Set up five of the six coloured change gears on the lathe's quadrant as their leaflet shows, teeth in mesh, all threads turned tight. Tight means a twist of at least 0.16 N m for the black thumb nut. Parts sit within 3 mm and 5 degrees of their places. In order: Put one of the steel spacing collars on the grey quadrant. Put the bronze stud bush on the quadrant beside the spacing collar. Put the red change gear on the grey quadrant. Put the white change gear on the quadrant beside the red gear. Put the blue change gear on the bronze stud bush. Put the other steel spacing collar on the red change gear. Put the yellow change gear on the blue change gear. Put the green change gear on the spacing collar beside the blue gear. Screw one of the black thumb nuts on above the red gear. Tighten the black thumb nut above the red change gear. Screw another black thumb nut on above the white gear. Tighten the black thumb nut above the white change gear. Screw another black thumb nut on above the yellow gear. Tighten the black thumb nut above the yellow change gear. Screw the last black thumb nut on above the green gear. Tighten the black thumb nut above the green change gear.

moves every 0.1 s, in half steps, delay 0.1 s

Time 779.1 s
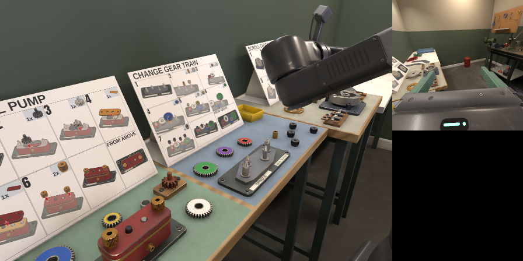C525 R594530414587507549549495413110e600480334

hold
R494502497503500506500
R484506496509502514500
R466514490516504529500
R443522485527506547500
R423530480537512563500
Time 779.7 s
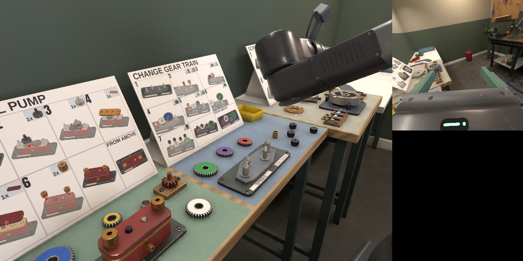C525 R588533412586517548547512412110e600480334

R410534476542520572460
R404536473542528578460
R403536472541534579460
R400536472538540577500
R400536472533546575460
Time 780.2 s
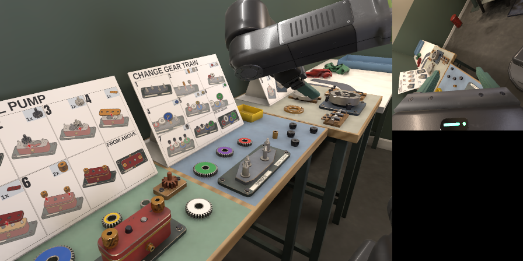C525 R563542405571555543498563423078e595480336

R400536472529552574466
R400534472525558573500
R397532472521562572500
R397532472515566569500
R399530470509570566500
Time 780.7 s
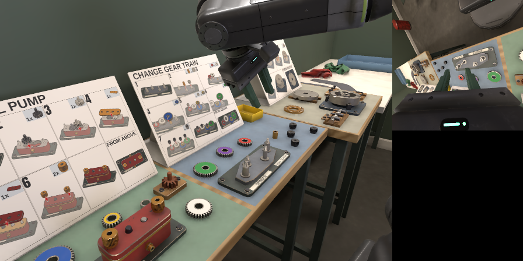C525 R535551397542586530423551461036e589480338

R397530472503572564500
R397528472496574560500
R396528471490576557500
R396528471485578554500
R397526472479578552500
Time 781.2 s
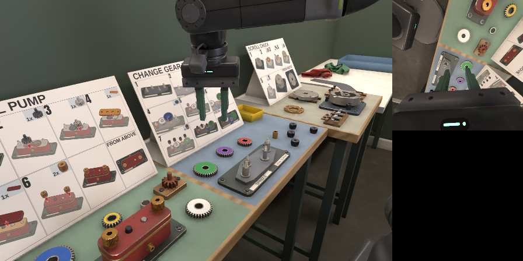C525 R506560388504599511404501527036e584481339

R397524472472578548500
R397522472466576545500
R402524473462572541500
R409526474459566538500
R426534480464554529500
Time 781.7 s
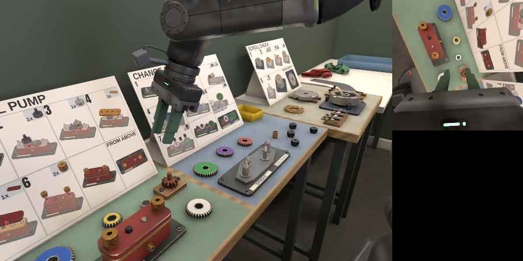C525 R478567379465593492449488585036e577482342

R449548487471538519500
R472556495482522513500
R490556502493510507500
R501546501
R503530500500500500500
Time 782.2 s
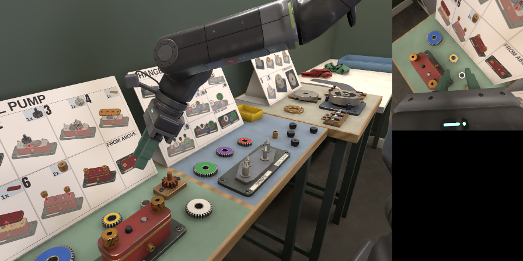C525 R467580377450586486473500596036e569484345

R503514500
hold
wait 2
R501500501
R501502501500500500511
R501508501500502500500
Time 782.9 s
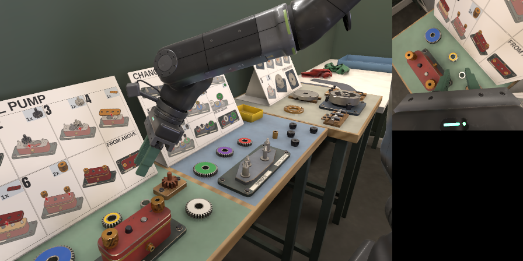C525 R467583377450586486473500596036e567485346

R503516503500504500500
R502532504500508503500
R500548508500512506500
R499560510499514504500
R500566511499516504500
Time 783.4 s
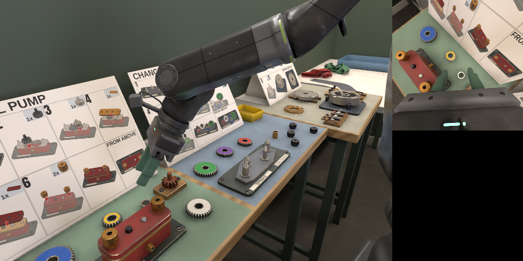C525 R467591378448585489479500598047e564486347

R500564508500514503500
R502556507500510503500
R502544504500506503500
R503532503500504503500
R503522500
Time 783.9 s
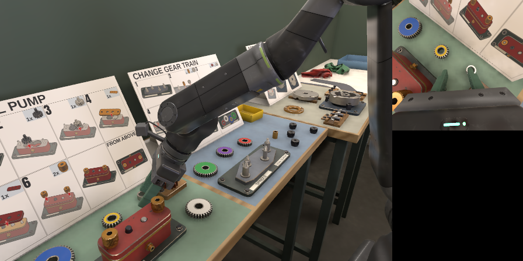C525 R467607380445583494490500599047e554490350

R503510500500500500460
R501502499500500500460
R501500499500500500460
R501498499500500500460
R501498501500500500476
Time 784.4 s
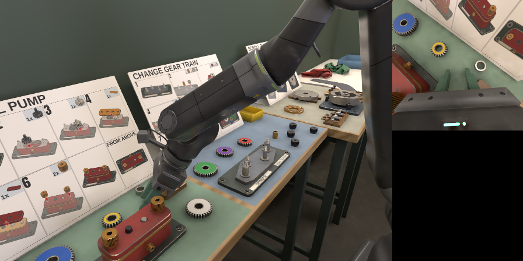C525 R467610380445583495490500600024e552491351

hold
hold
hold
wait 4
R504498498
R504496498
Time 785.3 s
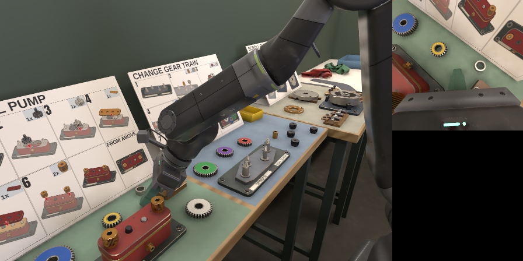C525 R467610380445583494490500600000e552491351

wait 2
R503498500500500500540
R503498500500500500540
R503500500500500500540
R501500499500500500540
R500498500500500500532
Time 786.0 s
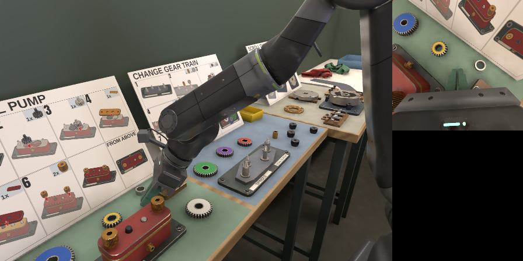C525 R467610380445583494490500600015e553491351

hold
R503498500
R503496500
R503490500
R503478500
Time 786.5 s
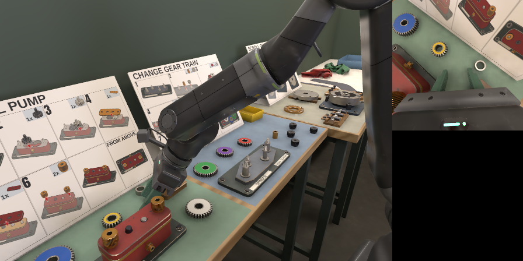C525 R467609380445583494490500600047e553491351

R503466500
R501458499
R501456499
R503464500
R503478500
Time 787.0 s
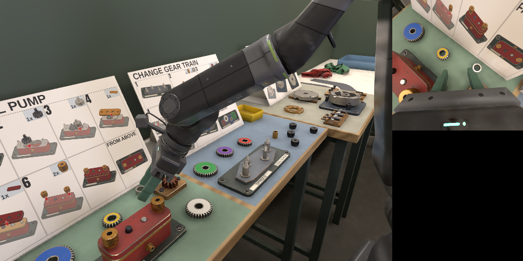C525 R467600380445583495490500600047e558488348

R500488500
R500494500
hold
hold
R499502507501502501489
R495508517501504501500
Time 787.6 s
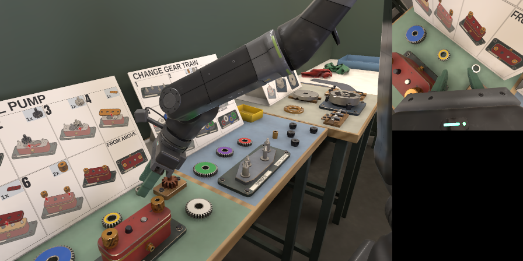C525 R467598380445583495490500600047e560487348

R488518536499506501500
R482526549499508501500
R482532549500508503500
R484534543500508503500
R491530530501506501500
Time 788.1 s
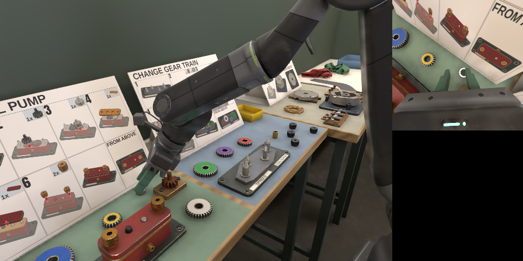C525 R463605391443582498497500600036e553491353

R498524514
R500514503
R503508500500500500464
hold
hold
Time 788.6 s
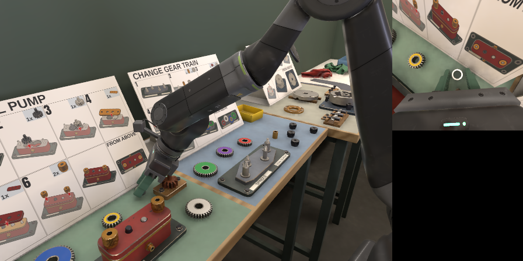C525 R461610394443582499499500600036e548494356

R501498499
hold
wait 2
R503492500
R507480501500502500500
R519462507500506500500
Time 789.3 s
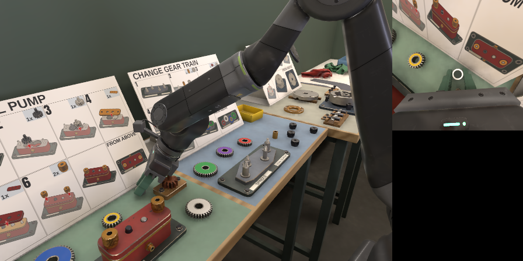C525 R461610394443582499499500600025e548494356

R532446513500508500500
R550434523500512497500
R567434533500516497500
R583448540500518497500
R593466544500518497500
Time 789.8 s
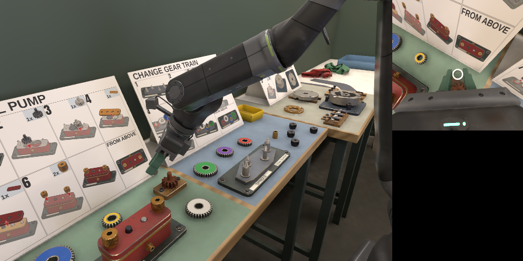C525 R472596399444583504508500600025e562487352

R599484547501520499500
R605496549501520499500
R608500549500518500500
R609500551500518500500
R608500552501520499500
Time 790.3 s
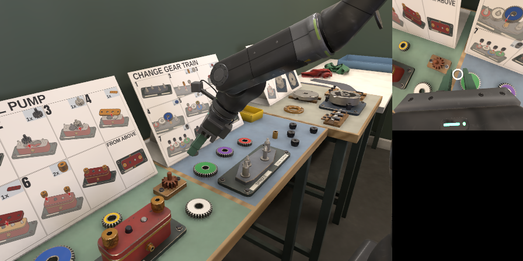C525 R499591412446583514526500597025e578483350

R606500551501520499500
R606500551500520500500
R606500551500520500500
R608500552501518499500
R606500551503518500500
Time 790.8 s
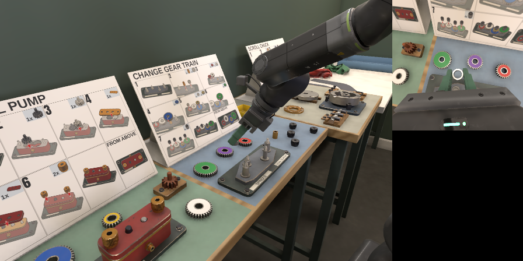C525 R528591426450583524543500590025e588481349

R595500545501518501500
R582500539501514501500
R559500528500510500500
R534500516500506500500
R514500508
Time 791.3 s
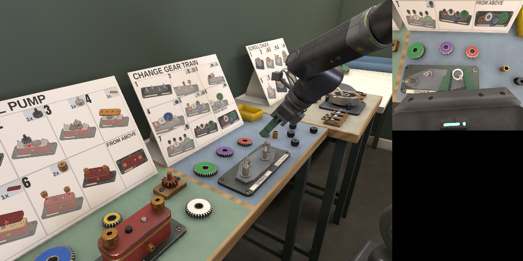C525 R552591438452582531556500583025e592481350

hold
R499500499500502500500
hold
hold
hold
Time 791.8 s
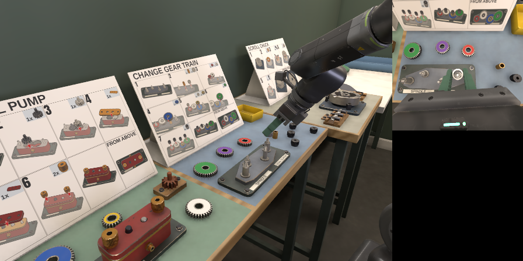C525 R553591439453582532557500582025e592481350

hold
hold
hold
R499500499
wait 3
R501502499
R501506499
R500514497
R500520497
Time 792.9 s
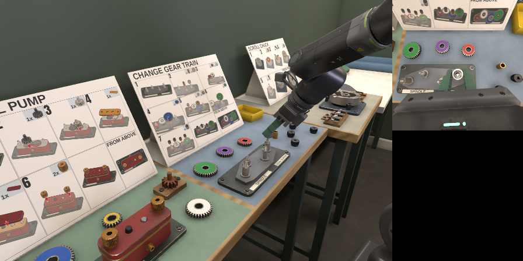C525 R553592439453582532557500582025e592481351

R499524499
R500526500
R501526499
R501524499
R500524500
